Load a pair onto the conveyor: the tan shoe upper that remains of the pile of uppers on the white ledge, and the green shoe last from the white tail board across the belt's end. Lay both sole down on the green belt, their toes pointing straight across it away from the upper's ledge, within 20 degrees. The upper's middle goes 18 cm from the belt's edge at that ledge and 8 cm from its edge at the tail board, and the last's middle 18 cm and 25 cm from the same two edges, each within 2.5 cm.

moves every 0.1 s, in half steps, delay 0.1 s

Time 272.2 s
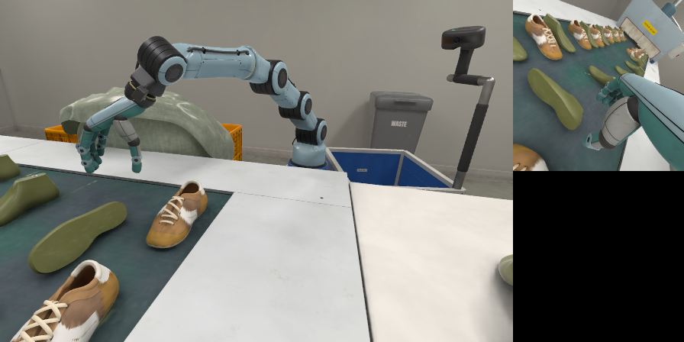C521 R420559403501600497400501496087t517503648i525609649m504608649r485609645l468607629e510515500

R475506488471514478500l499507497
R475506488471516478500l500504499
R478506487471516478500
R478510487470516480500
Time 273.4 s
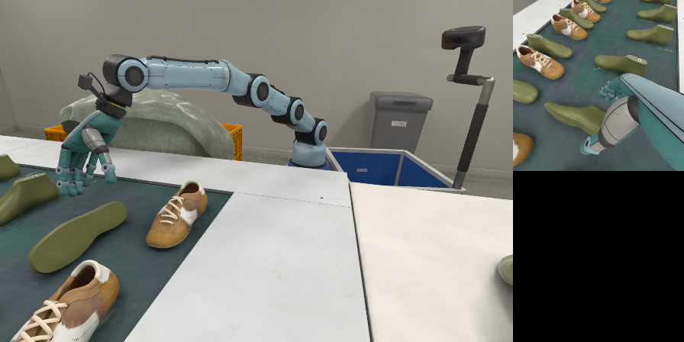C521 R410567393522582448408535516102t517496648i525616649m504616649r485616645l468615626e497525503

hold
hold
hold
hold
R500514496m500499500r500498500l500499501
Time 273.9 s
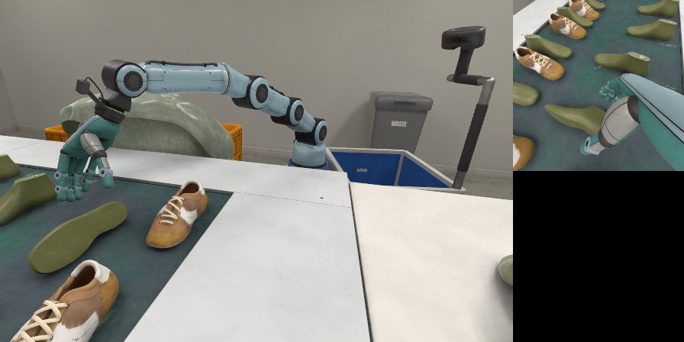C521 R409568392522582447408536517102t517496648i525616649m504616649r485616645l468615626e497526503

R499530490t500504500i500496500m500496500r500496500
R497548485500498500500
R498554483t500502500i500499500m500499500
R500550484t501511501i500495501m500497500
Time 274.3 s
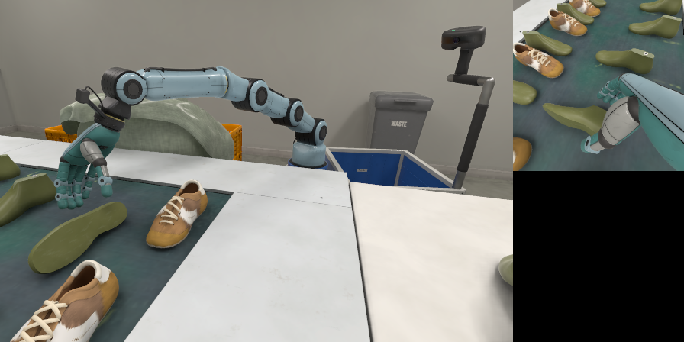C521 R409574390522582447408535516095t518500648i525612649m504612649r485613644l467614627e496530501

R504546486t500501500i500501500m500499500
R505534487t500507500i500496500m500497500
R506526490t500495499i500501499m500501500
R504516493
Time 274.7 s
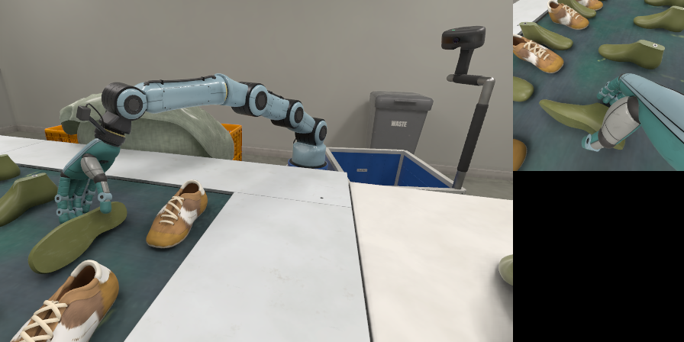C521 R410581388523582447408536516087t518505649i525610650m504610649r485613644l467614627e496532500

hold
hold
Rt500499500
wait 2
R500506500t500504500i500496500m500497500r500496500l500489503
Rt500505500i500495500m500495500r500494500l500487503
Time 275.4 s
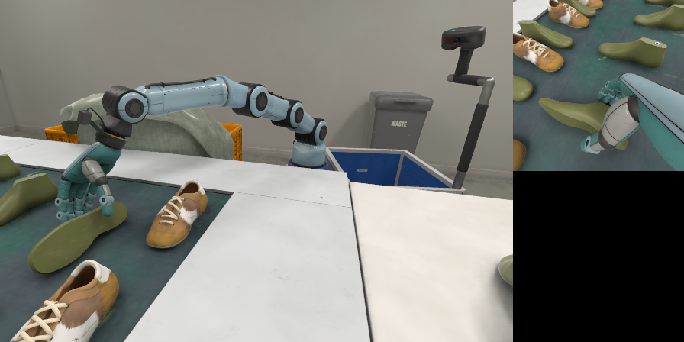C521 R410582387522582447408535516094t518500648i525611649m504612649r485612644l467613627e497533499

R500508500t500505500i500495500l500489502
R500506500t500505500i500494500m500495500r500494501l500494500
R500504500498500499500t500505500i500495500m500495500r499494501l500495500
Rt500505500i500495500m500495500r499494500l500495500
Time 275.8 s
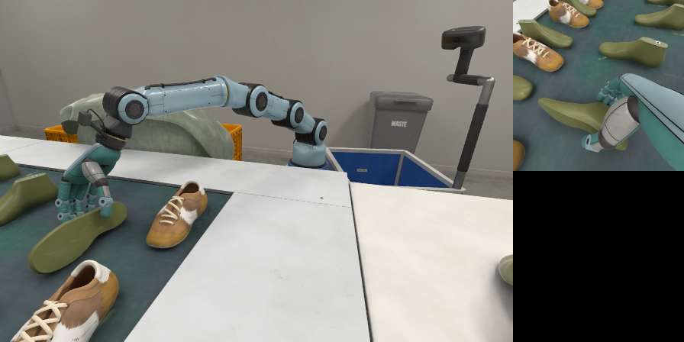C521 R409583387522582447408535516081t518506648i525604649m505606649r486605644l467599630e497533500

Rt500505500i500495500m500495500r499495500l500494500
Rt500505500i500495500m501500500r500495500l500495500
Rt500505500i500500501m500501500r500495500l499500500
R503500499t500505500i500501500r500495500l500501500
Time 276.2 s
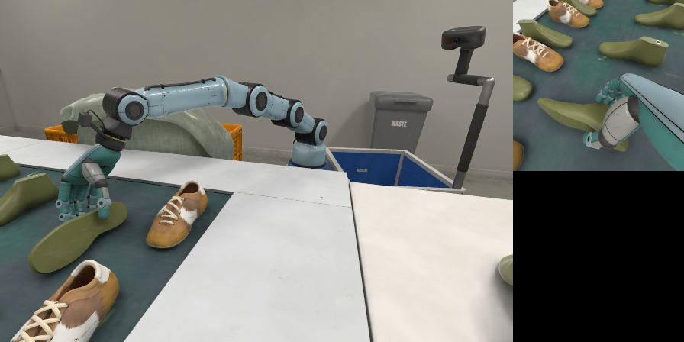C521 R409583387522582447408535516071t518512648i525599649m505603649r485599645l467593630e496532500

Rt500501500i500499500m500499500r499500500l500505500
Rt500511499i500493499m500496499r500499500
Rt501522497i500487499m500493499r500497500
Rt502531495i500484499m500492499r501496500l500500501
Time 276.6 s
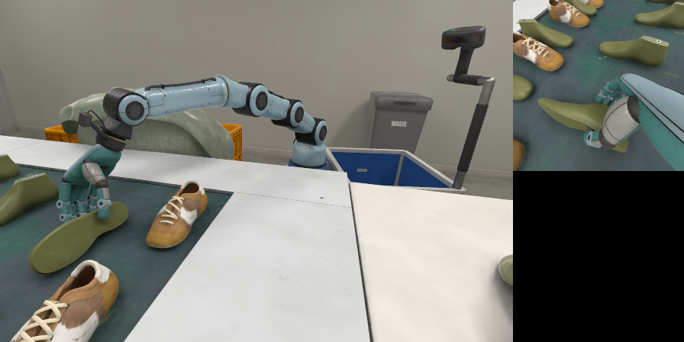C521 R410583387522582447408535516067t518514648i525597649m505602649r485598645l467598630e497532500

R500492504t502529495i499487499r501495500l500499500
R499484509t502531494i499485498m500489499
R499476518501500505500
R501468526503500511500l500499500
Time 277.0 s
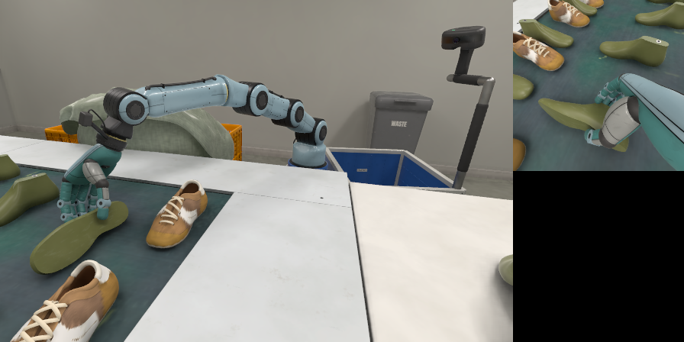C521 R410583388522582447408535516064t518517648i526596649m504602649r485598645l467597630e497530500

R502464536504502521500m501488498l500498500
R505466542505502526500
R505478547508502530500t498525495i500491499m501484498l500498500
R505494547510502531500t497519495i500491498m500490499r500491499l500498500
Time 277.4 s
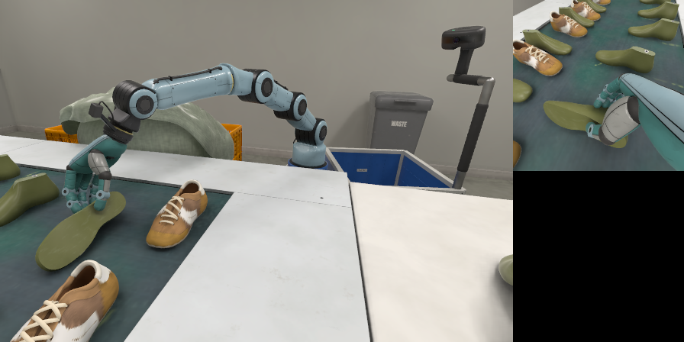C521 R410577393512585448404523517035t522533646i525580647m505591648r486597645l467595630e504516506

R505498547510502531500t497518496i500492499r500490498
R506500545508502533500t499516496m500494500r500491499l500498500
R504500544508504533500t500510498i500500501r500492499
R504502544510504534500t501508499i500502502r499499501
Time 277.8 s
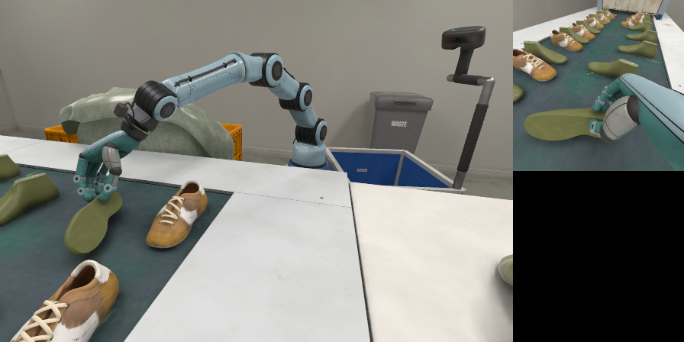C521 R411576401495588453402504518020t517540645i525572646m505583647r486589644l467593630e511505511

R503506541511504532500t501501501i500503502r499500501l500499500
R503506541511502532500t500495502i500505502m500501501
R503504534509502528500
R503504523t498498501i500499500m500498501r500499500
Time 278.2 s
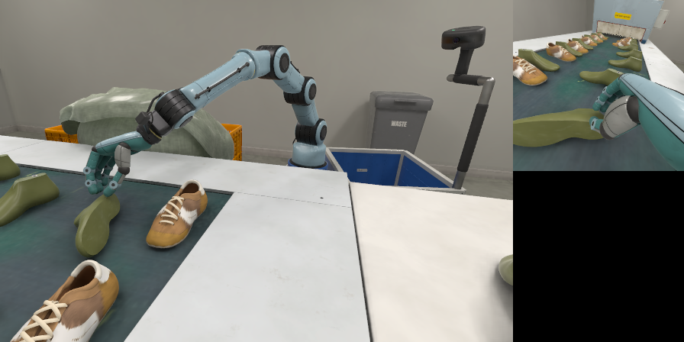C521 R410576408477588458403484519021t520540646i525576649m505583648r485587645l467592630e516501514

Rt499502500m500497500
hold
Rr500499500
Ri500499500m500499500
